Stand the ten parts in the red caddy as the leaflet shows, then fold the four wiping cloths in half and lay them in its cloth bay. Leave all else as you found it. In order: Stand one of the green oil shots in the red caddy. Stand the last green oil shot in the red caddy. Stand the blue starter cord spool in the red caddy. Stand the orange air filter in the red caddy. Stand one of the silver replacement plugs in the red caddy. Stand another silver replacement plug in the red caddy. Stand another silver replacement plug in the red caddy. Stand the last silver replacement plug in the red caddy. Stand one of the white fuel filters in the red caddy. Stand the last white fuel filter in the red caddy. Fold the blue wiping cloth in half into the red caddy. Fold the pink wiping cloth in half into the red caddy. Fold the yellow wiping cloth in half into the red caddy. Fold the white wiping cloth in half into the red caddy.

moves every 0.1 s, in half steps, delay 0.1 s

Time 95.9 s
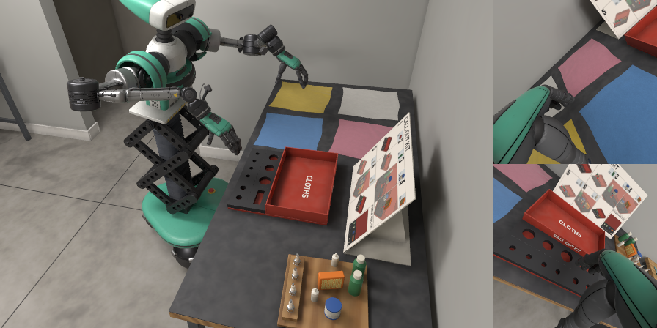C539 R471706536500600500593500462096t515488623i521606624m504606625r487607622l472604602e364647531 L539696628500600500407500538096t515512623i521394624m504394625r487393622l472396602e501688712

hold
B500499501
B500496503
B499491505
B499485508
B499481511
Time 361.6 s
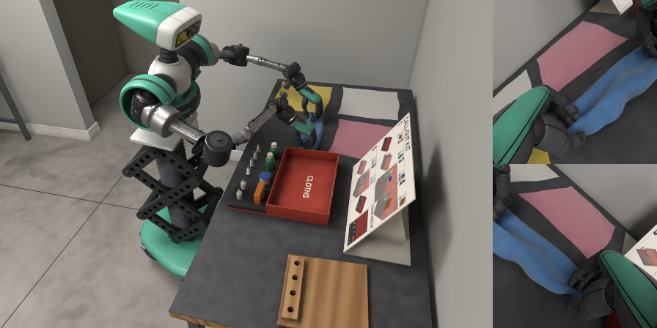C539 R549737579503600509599498490010t515534625i521559625m504559626r487560622l472561609e468693512 L562737625498600491410502544010t515466624i521441625m504440625r487441622l472439609e483695702

Rt500505500i500495500m500494500r500495500l501495500 Lt500495500i500504500m500505500r500506500l500506500
Rt500505500i500495500m500494500r500495500l501495500 Lt500495500i500504500m500505500r500505500l500505500
Rt500506500i500494500r500495500l500495500 Lt500495500i500504500m500505500r500506500l500506500
Rt500507499i500494499m500494499r500495500l500495500 Lt500494500i500505500m500505500r500506500l500506500
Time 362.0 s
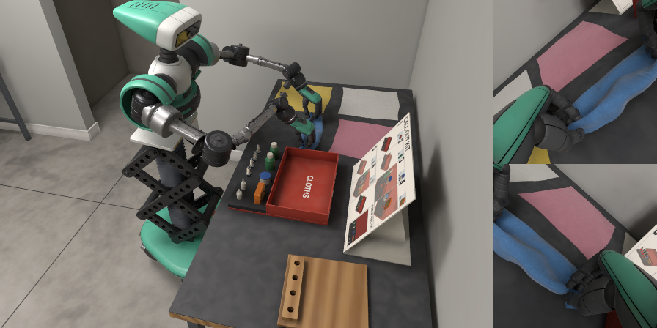C539 R549737579503600509599498490002t515537626i521555626m504554626r487554622l473555609e468693512 L562737625498600491410502544003t515463625i521444626m504445626r487447622l472445609e483695702

Rt500508499i500492498m500493499r500495500l500495500 Lt500492499i500506499m500506499r500506500l500506500
Rt500504499m500493499r500495500l500496500 Lt500496499i500507499m500507499
Rt501516495i499491497m500495497r500496500 Li499508498m500507498
Rt502528489i498485494m501492495 Lt501488497i499506498m500504498
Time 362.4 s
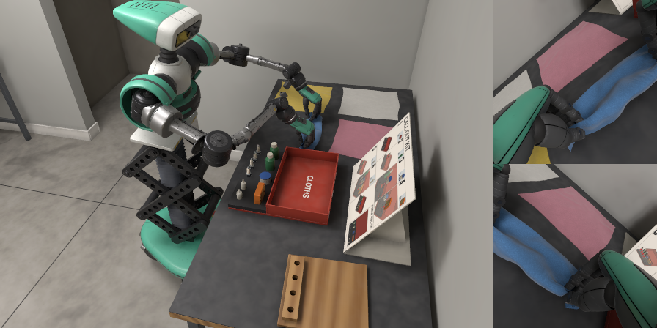C539 R549737579503600509599498490001t515537626i521553626m504552627r487548622l472549609e468693512 L562737625498600491410502544002t514465626i522448626m504449627r487453622l472451609e483695702

Rt503537484i498481492m501491494 Lt502475492i498510496m501506496
Lt504464486i498515493m501509495
Lt504464484i498517492m501511494
hold
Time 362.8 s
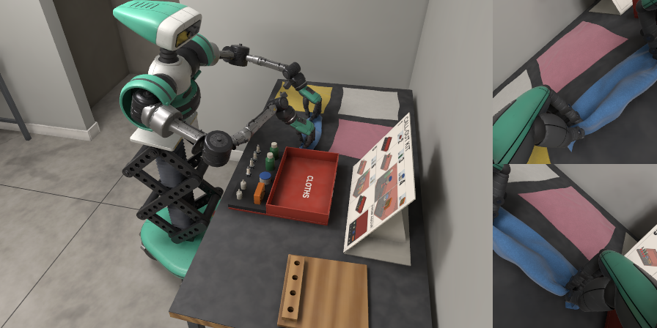C539 R549737579503600509599498490000t515538626i521553626m505553627r487547622l472549609e468693512 L562737625498600491410502544000t514462626i519447626m504446627r487453622l472451609e483695702

Li500518492
hold
hold
hold
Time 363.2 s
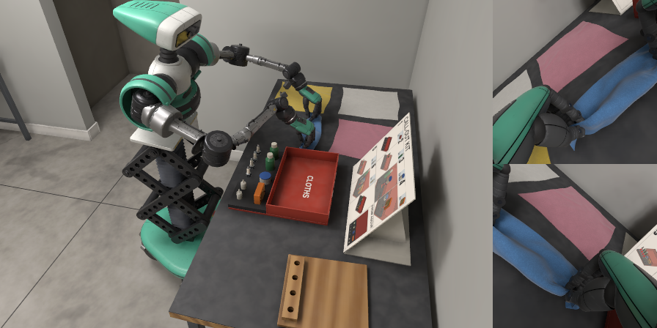C539 R549737579503600509599498490000t515538626i521553626m505553627r487547622l472549609e468693512 L562737625498600491410502544000t516461626i523447626m504446627r487453622l472451609e483695702

hold
R500496500 L500498500
R500492500 L500494500
R502484501 L502486501
R503478500 L503478500
R503470500 L504468498
